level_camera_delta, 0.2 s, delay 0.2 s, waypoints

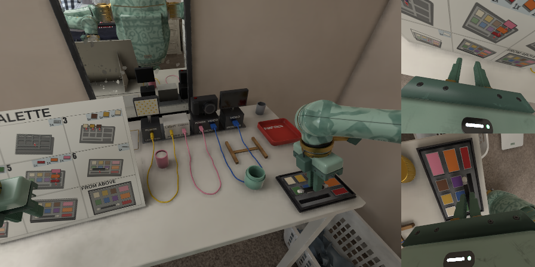R 315 438 323, 27 95 -14, 24 -20 -95, 9. L -366 382 208, -10 95 28, 95 1 31, 29. Base. Camera 488, 0 62 78, 100 0 0

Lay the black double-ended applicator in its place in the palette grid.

R502504494500500500491 L500500501500501500500 B500500500
